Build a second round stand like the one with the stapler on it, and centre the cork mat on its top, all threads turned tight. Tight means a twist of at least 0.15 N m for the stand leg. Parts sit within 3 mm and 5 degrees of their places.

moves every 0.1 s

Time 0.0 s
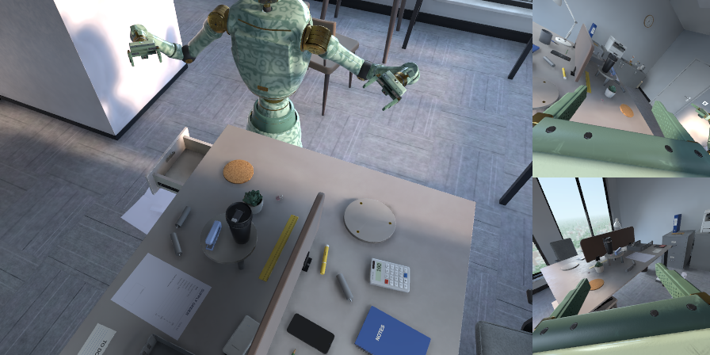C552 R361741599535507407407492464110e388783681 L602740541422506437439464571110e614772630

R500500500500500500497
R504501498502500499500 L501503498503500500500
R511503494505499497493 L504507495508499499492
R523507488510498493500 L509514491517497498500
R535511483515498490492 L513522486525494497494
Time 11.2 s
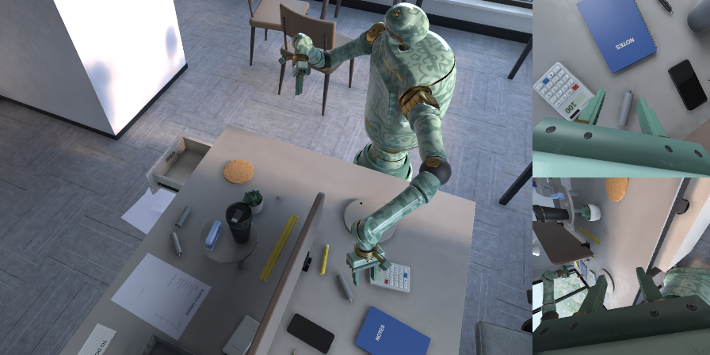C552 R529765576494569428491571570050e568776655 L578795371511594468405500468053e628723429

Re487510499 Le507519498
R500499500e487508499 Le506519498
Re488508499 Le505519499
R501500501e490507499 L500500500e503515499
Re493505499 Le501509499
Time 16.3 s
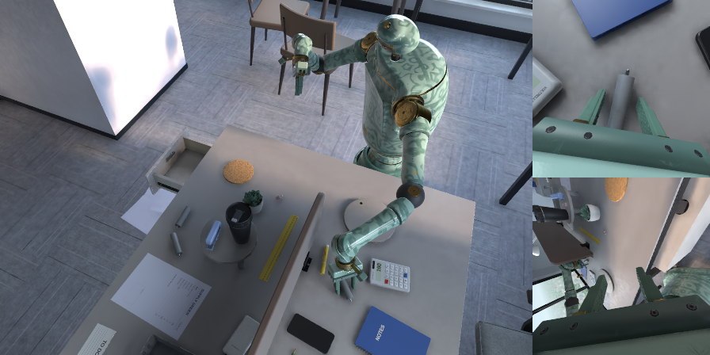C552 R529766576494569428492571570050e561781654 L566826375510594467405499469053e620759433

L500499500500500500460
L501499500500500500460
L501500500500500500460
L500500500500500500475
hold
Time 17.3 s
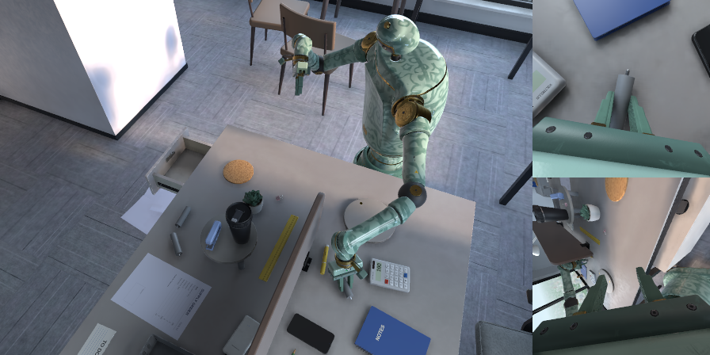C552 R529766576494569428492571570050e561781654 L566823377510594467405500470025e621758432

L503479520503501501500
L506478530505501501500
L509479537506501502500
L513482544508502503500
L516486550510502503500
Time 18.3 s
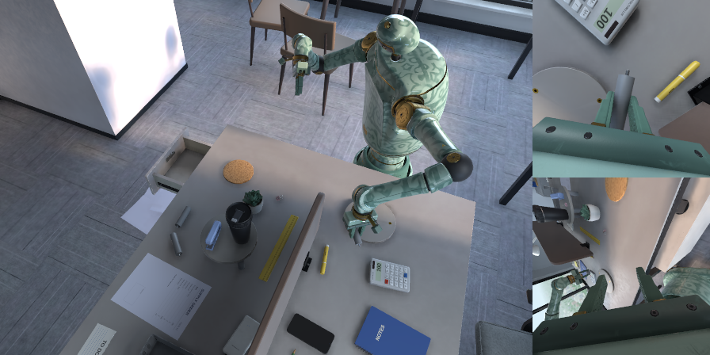C552 R529766576494569428492571570050e561781654 L580807425500600494403498477025e643719431

L502492551511503503500e509494503
L491492550510502503500e502504499
L482493550510502503500
L475494549510503504500
L470495548510503504500
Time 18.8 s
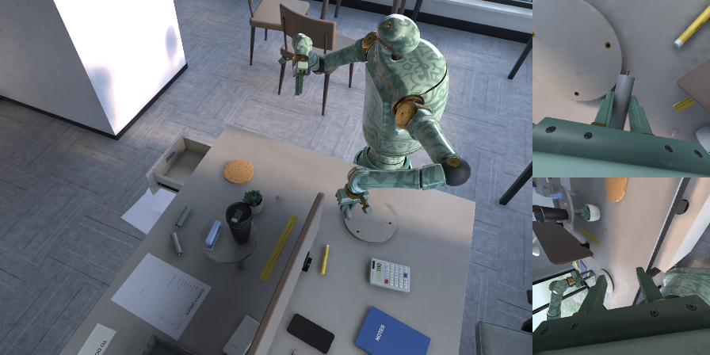C552 R529766576494569428492571570050e561781654 L572803452494599512402496482025e643723430

L468495548510502504500
L468494548509502504500
L470494548509503504500
L471494549509503504500
L474494550508502504500
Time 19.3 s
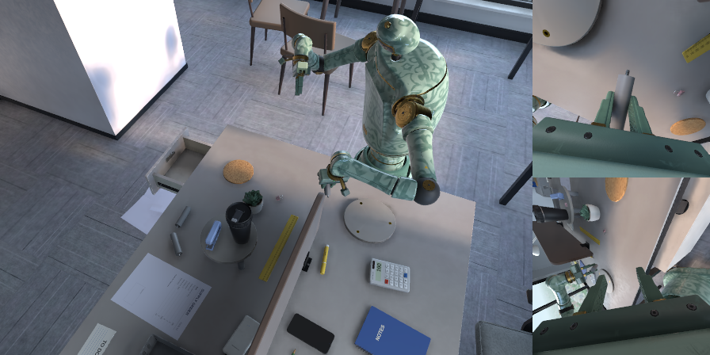C552 R529766576494569428492571570050e561781654 L555800478488595529401492485025e628749429

L477493551507502504500
L480493552507502504500
L481493553507502503500
L482493553507502503500
L482492553507501504500
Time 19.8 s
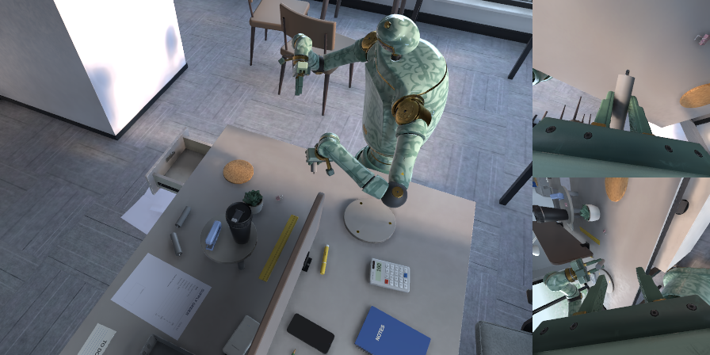C552 R529766576494569428492571570050e561781654 L544797506484590541402488488025e609766438

R501501498501500500500 L483492553507501504500
R501502495503500501500 L483493553506502504500
R500504492505500501500 L483493552506502504500
R500506489506501501500 L483492552507501503500
R500508486507501502500 L483492551507501503500
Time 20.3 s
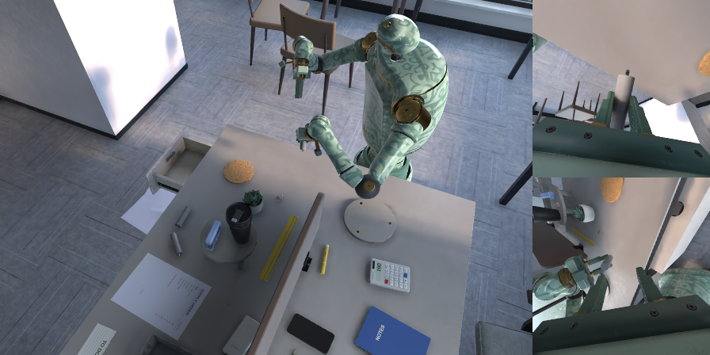C552 R529768571492575434491565575050e558779652 L534792535480583551402483489025e590775454

R500508484508501503500 L483493550506502504500
R500508485508501502500e487484494 L485494544505501504500
R500507487507500501500e488482498 L488495535505501503500
R500505491505500501500e491486499 L492496525504500502500
R501502494503500501500e495491499 L495497516502500502500
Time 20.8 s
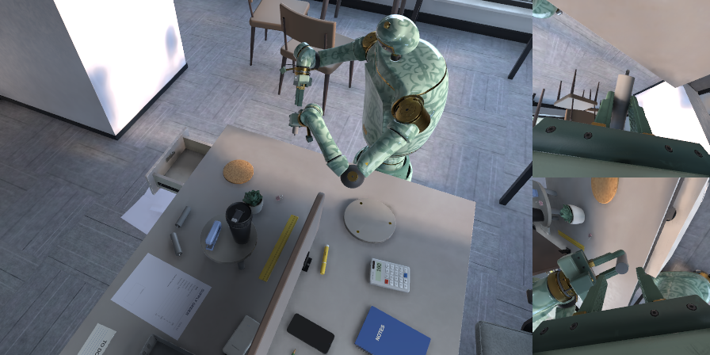C552 R528772565489582444490555583050e552772649 L528790555477578558403479489025e579779469

L498499508501500501500
hold
R500500500
hold
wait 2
R501499500
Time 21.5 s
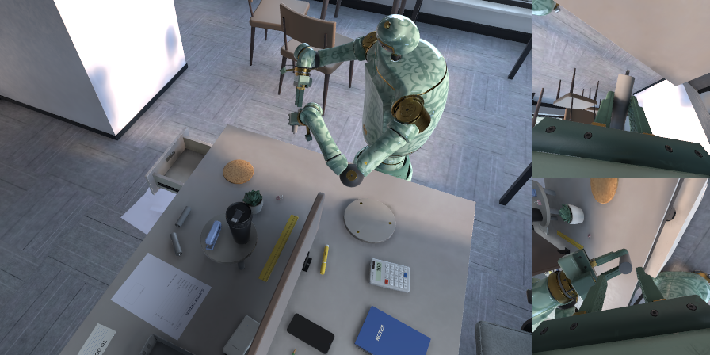C552 R528772564489583445490554583050e552771649 L527790556476577559403479489025e578780471

R502499500
hold
R501499500
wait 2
B500500502
B500500509
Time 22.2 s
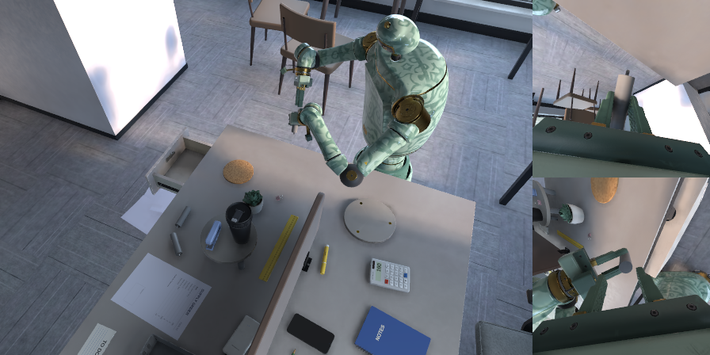C552 R529772564489583445490554583050e552771649 L527790556476577559403479489025e579780471

B500500518
B500500527
B500501536
B499501545
B499501552
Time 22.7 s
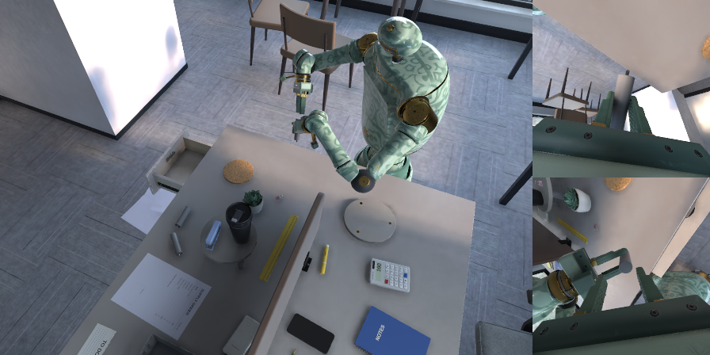C552 R530772550496583444480554582050e544771637 L530790541470577556405479478025e591780463

B500501559
B500501565
B499500571
B499501574
B499501577
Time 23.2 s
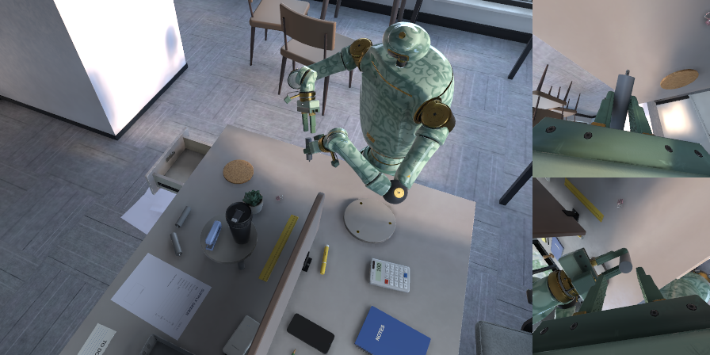C552 R540772520510583445460554574050e530771607 L541789511457577546414479454025e620780451

B499501580
B500501580
B500501580
B499501578
B499501576
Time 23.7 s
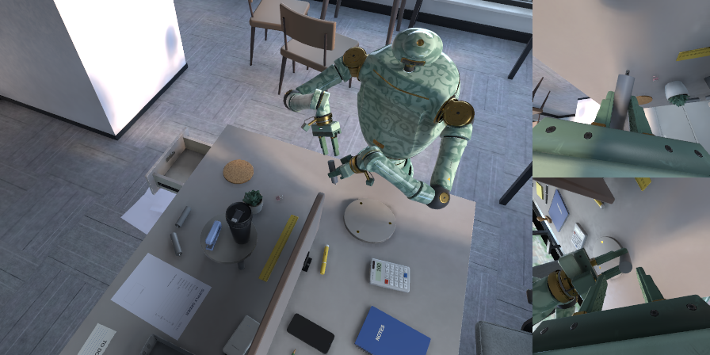C552 R560772488526583450440554559050e525771568 L564790480445577531431479430025e657780446

B500501572
B500501567
B499501560
B499501555
B500500546
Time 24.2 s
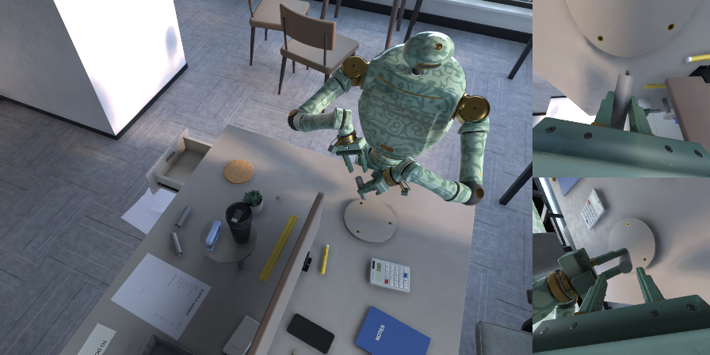C552 R584772468538583458427554542050e530770537 L589789461439577517450479416025e688780451

B500500539
B500500531
B500501521
B500501511
hold
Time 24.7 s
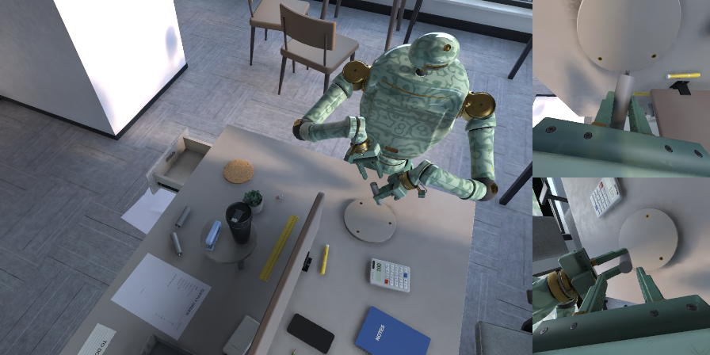C552 R595772461542583462423554534050e534770525 L601790455437577510459479411025e700780455

hold
hold
hold
hold
R501503499
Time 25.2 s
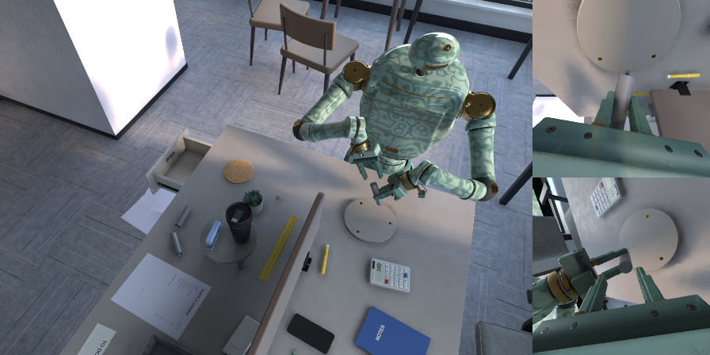C552 R594772461542583462423554534050e534771525 L601790455437577510459479411025e700780455

R501508498
R503515496
R505520494500500501500
R507521492
R508519492e502503500
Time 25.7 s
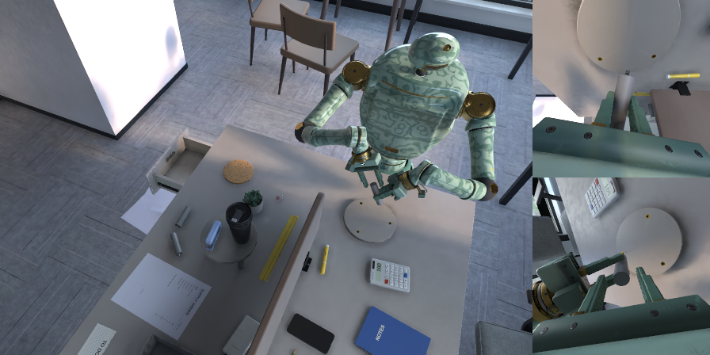C552 R597782457541583463423554534050e536775525 L601790455438577510459479411025e700780455

R506514494
R504508497
R503504499
hold
hold
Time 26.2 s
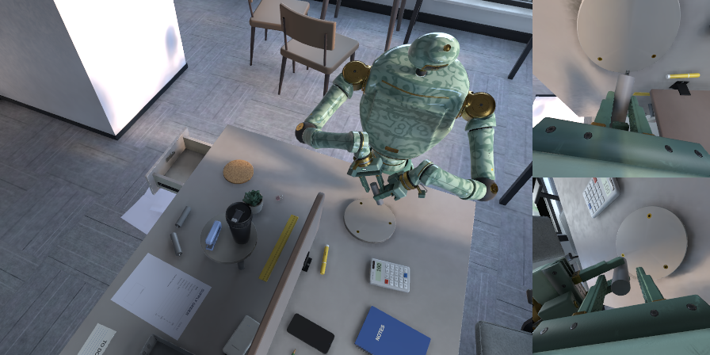C552 R598786456541583462423553534050e537776525 L601790455437577510459479411025e700780455

R500499501500500500460
R500499501500500500460
R500499500500500500460
R500499500500500500490
R500499500500500500490
R500499501500501500490
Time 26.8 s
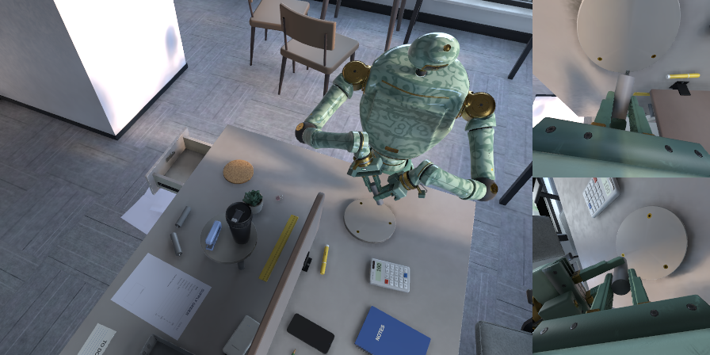C552 R598786456541583463423554534025e537775525 L601790455438577510459479411025e700780455

hold
hold
R500500500
R500500500500500500500
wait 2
L500499501500500500524
hold
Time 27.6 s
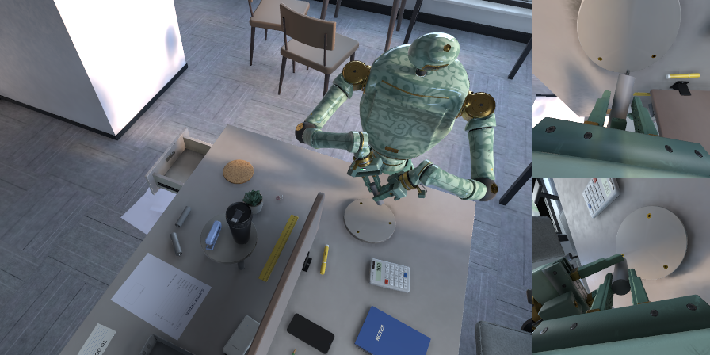C552 R598786456541583463423554535025e537776525 L601790455438577511459479411048e700780455

hold
hold
L503496500
L508491499
R500499500499497502500 L514483498499501500500
R499500497497490506500 L520476497498502500500
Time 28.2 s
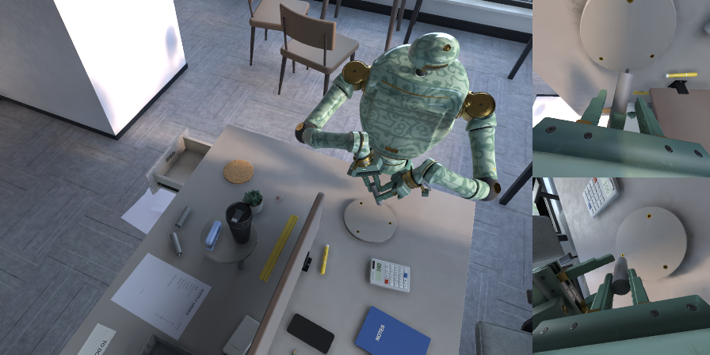C552 R598786456541583463422553533025e537775525 L604786455438577510459479411049e702778454

R497502494494480512500 L522478496492507501496
R495504491491469518500 L520488496485516502500
R494505488489460521500 L515502497477524502496
R493506486489456522500 L509515498469531502500
R492506486489453522500e503472484 L506522498465535502496
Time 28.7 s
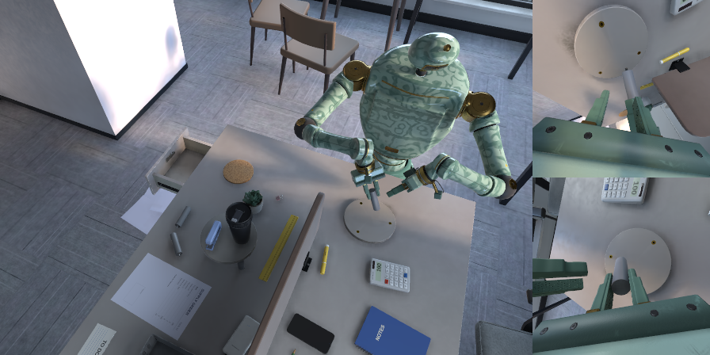C552 R595788450532590472407524472025e535762518 L613783453438578504434451444041e713771452

R492505486490451521500e506473484 L505524498465536501500
R493505486492450520500e508473483 L506524498464537500495
R493506486494450519500 L506524498464537499500
R492506486495448518500 L506525498463537497496
R492505486496448516500 L505524499464536496500
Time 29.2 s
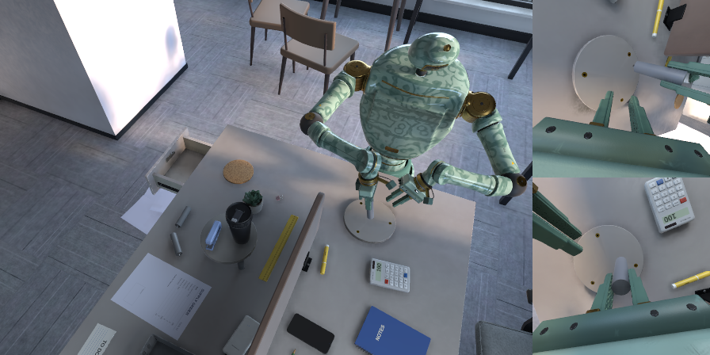C552 R591792442518597484469490405025e540747509 L616797452438578493425444536028e721769453

R492505486498448514500 L505524499464536495495
R492505486500448513500 L506524498465536495500
R493505486501449511500e524485484 L505525498469532494500
R493504487502451510500e526489485 L504527499475525495500
R494503490503459508500 L503526500483516496500
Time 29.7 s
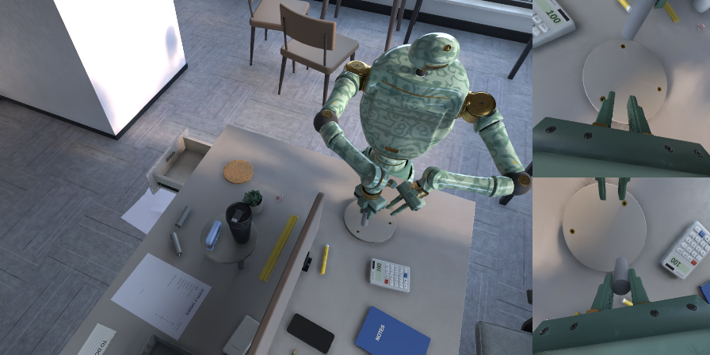C552 R586795434505600497562494422025e552737500 L618811450438577483464492593023e724767453

R496502493502471505500 L502521501492508498500
R498501496501483502500 L501512501497503499497
L500505501499501500497
L500501501500500500497
hold
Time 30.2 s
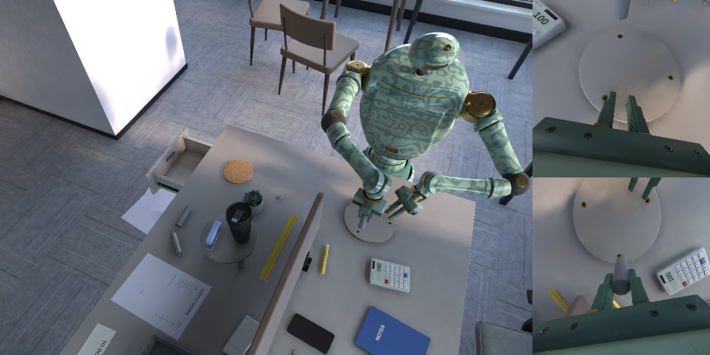C552 R585795432500600500582500443025e557735498 L618818451438577481472500596020e724769454

hold
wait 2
R498499500 L500498501
R495498499 L500496502
R493498498 L499496503
R494498498 L500497503
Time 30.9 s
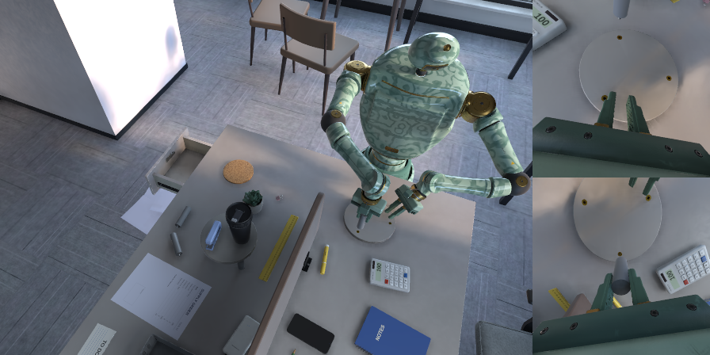C552 R584795431501600500582499443025e557735498 L618817451438577481471500596020e724769454

R496499499 L500498502
hold
R500499501
hold
R501500501
R502505502 L500501500
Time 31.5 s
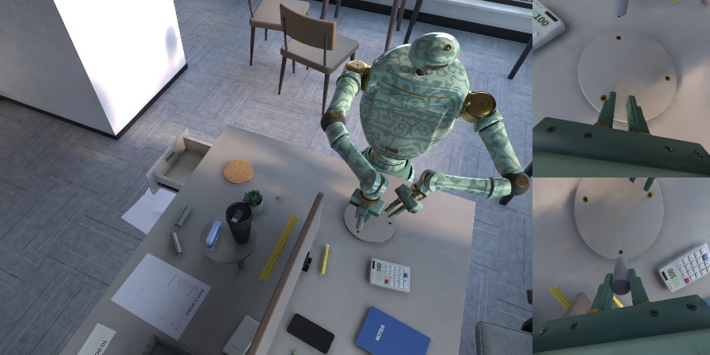C552 R582795431500600500582499443025e557735498 L618816451439577481471500596020e724769454

R503510504 L500502500
R503516505 L500504501
R503519505 L500506501
R502515503 L501505501
R501509501 L501503501
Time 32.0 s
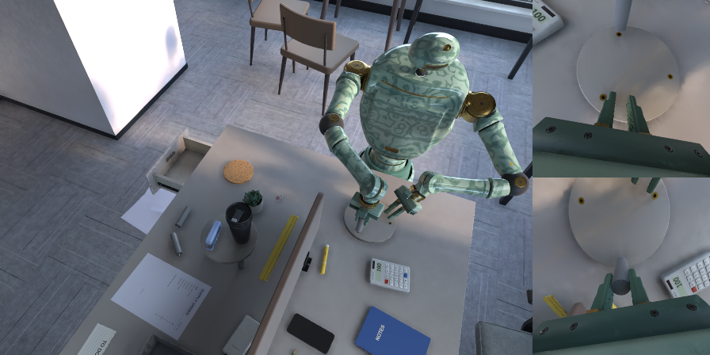C552 R584803433500600500582500443025e556740499 L618819452439577482471500596020e724770455

L500501500
R500501501
hold
hold
R501500500
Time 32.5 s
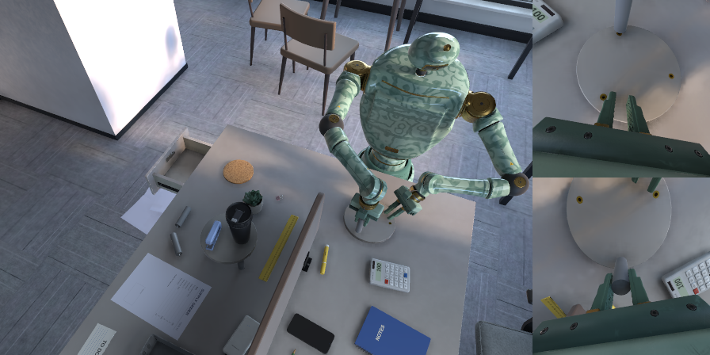C552 R584805433500600500582500443025e556741499 L618819451439577481471500596020e724771455

R501502500
R500503501
R500504501
R500504500
R500503500
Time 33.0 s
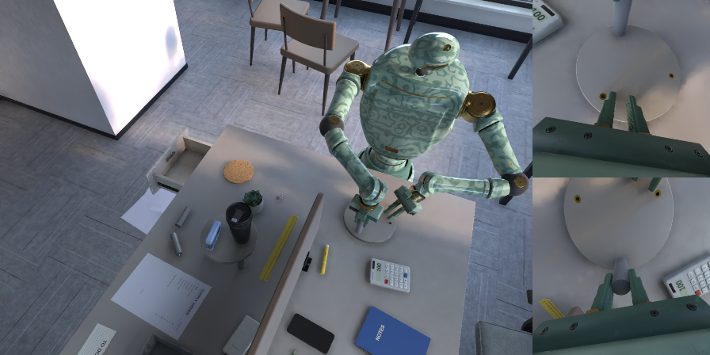C552 R584807433500600500582500443025e557742498 L618819451439577481471500596020e724770455

hold
hold
L500502500
R500502500500503499500 L500505501
R499502500501521499500 L500506501
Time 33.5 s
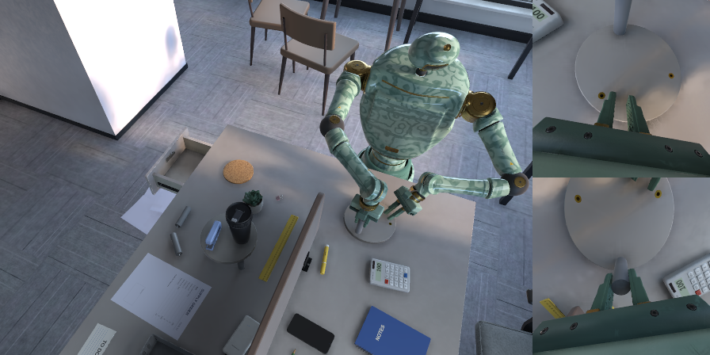C552 R584807433499600499581500441025e557742498 L618820452438577481471500596019e724771455

R499502501501541499500 L500505500
R499502501500550499500e497509501
R499501500501551499500
R499501500501552499500
R499501501500552500500
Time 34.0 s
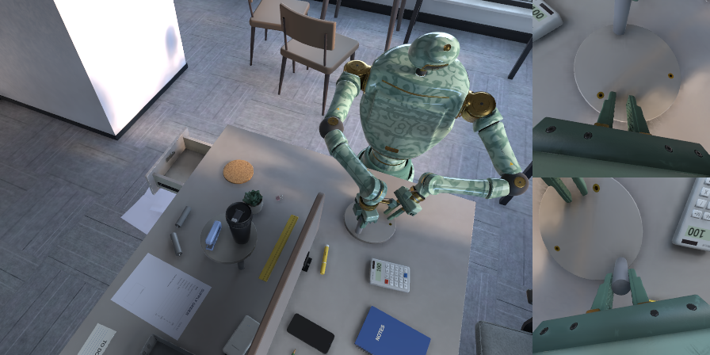C552 R584807433500600500506500400025e557745499 L618820452438576481472500596020e724771455

R499501501501551500500
R499501501501552499500e499510502
R499501501501552500500
R499501501501552500500
R500500501501552499500
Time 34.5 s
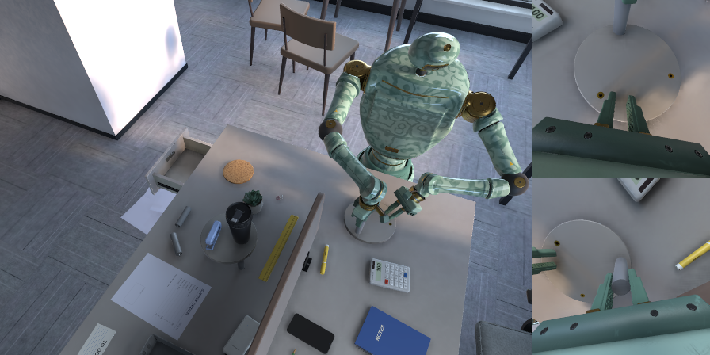C552 R584807433499600500428499431025e556748499 L618820452438576481472500596020e724771455

R500500500501552499500
R500500500501552499500
R500500500501552499500e502511501
R500500500501551499500e501507501 Le498499499
R500500500501551499500
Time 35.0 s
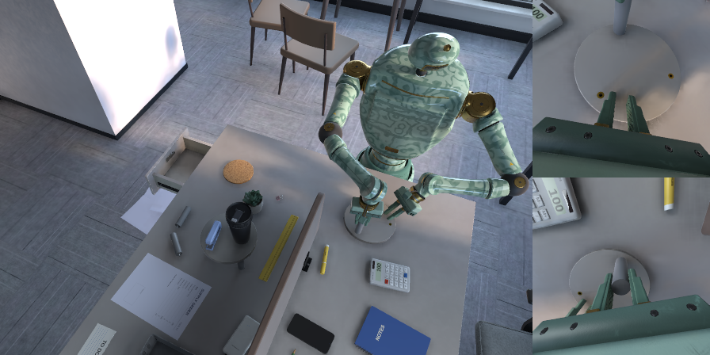C552 R584807433499600500405499531025e557752500 L618820452438576481472500596020e724771455

R501500500501551499500e501499500
R501500500501551499500
R501500500501552499500e500499500
R501500500501551499500
R501500499501550499500e501499500
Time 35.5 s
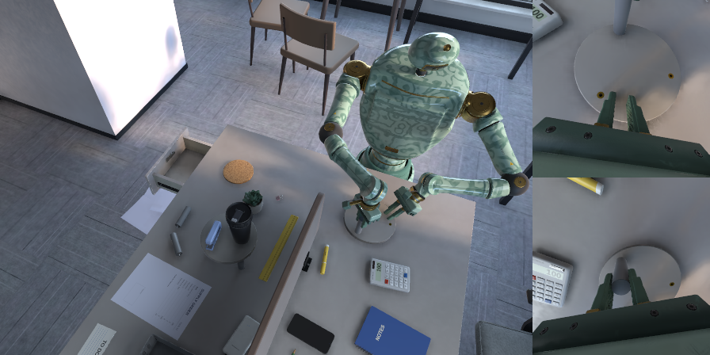C552 R584807433499600500463500593025e557752500 L618820452438576481472500596020e724771455

R501500499500551499500
R500500499500552499500e500499500
R500500499500551499500
R500500499500551499500e500500500
R500500499500551499500
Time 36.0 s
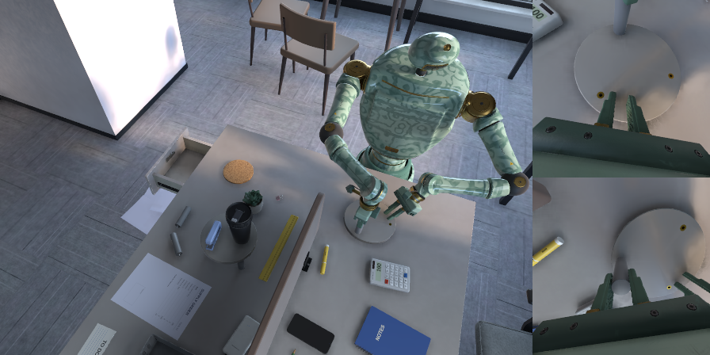C552 R584807433499600500555501583025e558752500 L618820452438576481472500596019e724771455

R500499499500551499500
R500499499500548499500
R500499499500530499500
hold
hold
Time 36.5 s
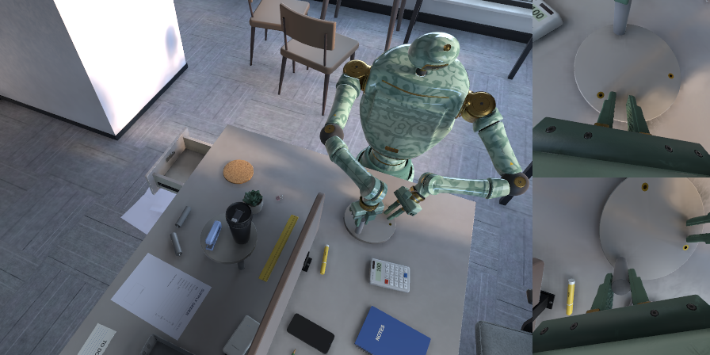C552 R584807433499600500597501523025e558754500 L618820452438576481472500596019e724771455

hold
R500499499500500499512
hold
hold
hold
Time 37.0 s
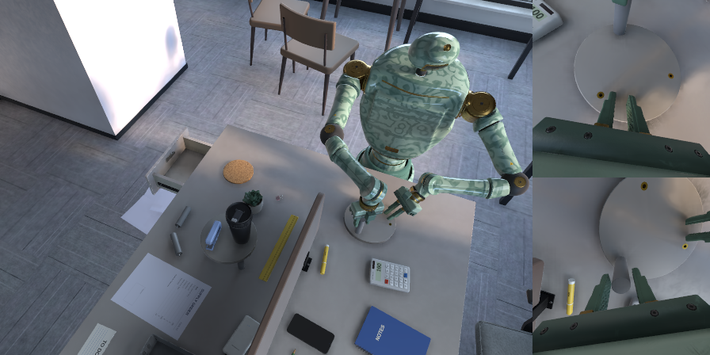C552 R584807433500600500597500523037e559754500 L618820452438576481472500596019e724771455

R500500500500487499500
R500500500500465500500
R500500501499450500500
R500500501499446500500
R499501501500446500500
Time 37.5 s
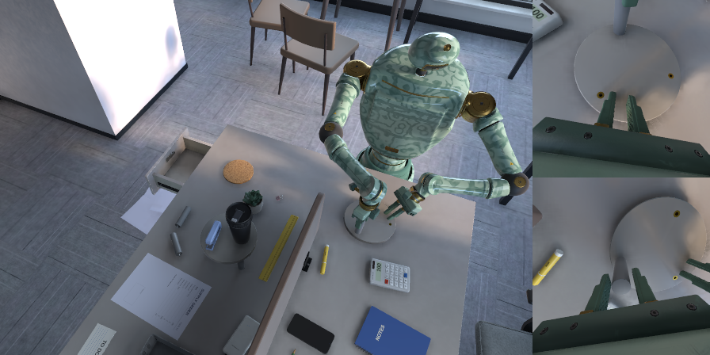C552 R584807433500600500563500577037e557751500 L618820452438576481472500596019e724771455

R499500500500446500500
R500500500500445500500
R500500500499445500500
R500500501499445500500
R499500501500445500500
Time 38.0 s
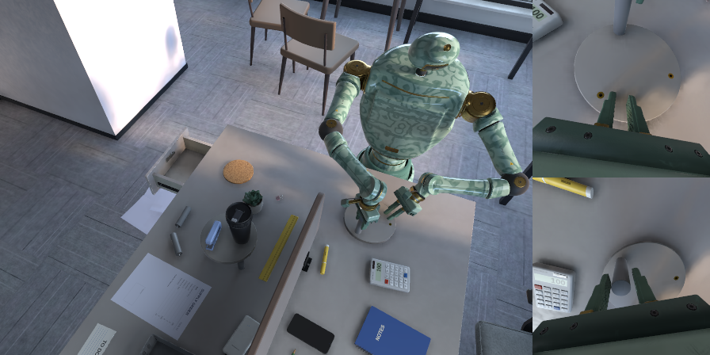C552 R584807433500600500466500594037e556747499 L618820452438576481472500596019e724771455

R500500500500446500500
R500500499500446499500
R500500500500445499500e500497500
R500500500499446500500
R500500501499446500500
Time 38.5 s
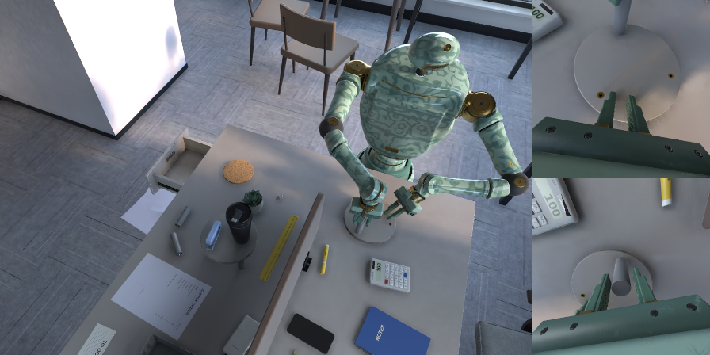C552 R584807433500600500402500518037e557744499 L618820452438576481472500596019e724771455

R500500500500446500500
R500500500500446500500
R500500500500446499500
R499500500500445499500
R500500500499446500500
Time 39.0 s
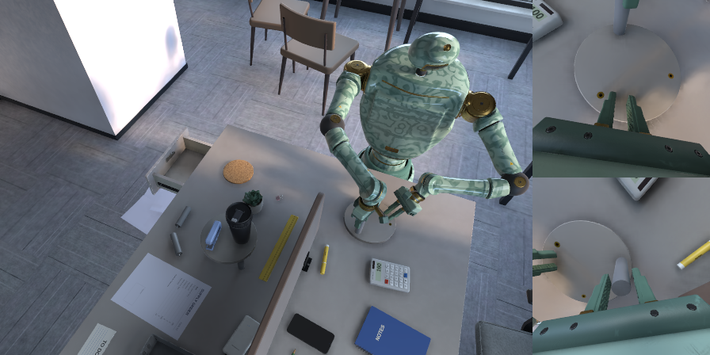C552 R584807433500600500434500425037e557740498 L618820452438576481472500596019e724771455

R500500500499446500500
R500500500500446499500
R500500500500446499500
R500500500500445500500
R500500500500445500500
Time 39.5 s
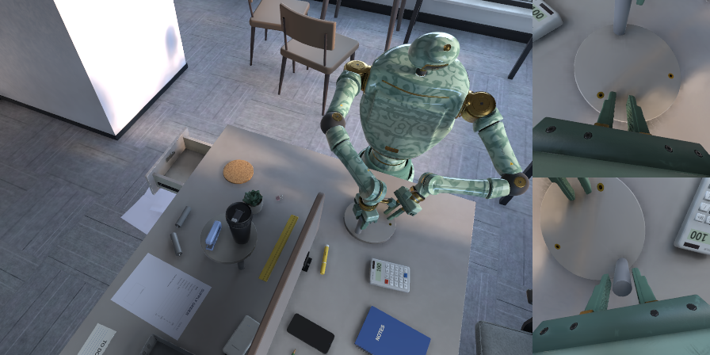C552 R584807433500600500530500405037e557738498 L618820452438576481472500596019e724771455

R500500500500445500500
R500500500500445499500e500501500
R500500500500445499500
R499500500500458500480
R500499500500481500500
